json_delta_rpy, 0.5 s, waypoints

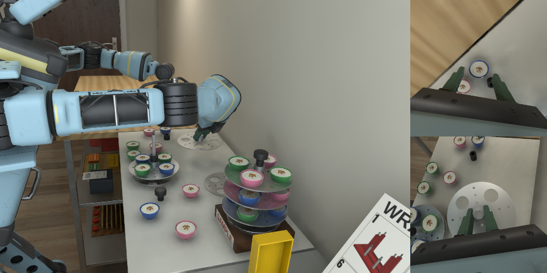R 602 40 94, -12 56 -82, 97 23 2, 23. L 579 329 62, 0 -1 -100, 43 -90 1, 63. Camera 139 -879 507, 43 82 -37, 89 -45 5

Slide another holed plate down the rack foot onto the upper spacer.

{"right": {"position": {"x": -90.0, "y": -26.2, "z": 102.1}, "rotation": {"roll": 0.1, "pitch": 0.1, "yaw": 28.5}, "grip": 0.01}, "left": {"position": {"x": -0.4, "y": 0.0, "z": 0.2}}}
